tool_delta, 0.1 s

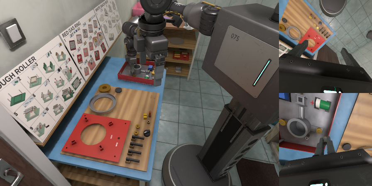R -50 668 955, 0 100 0, 20 0 -98, 11. L 32 292 413, 0 100 0, 33 0 -94, 110. Base. Camera 779, 0 69 73, 100 0 0

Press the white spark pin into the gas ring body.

R497449504500500521489 L500500500 B500500500
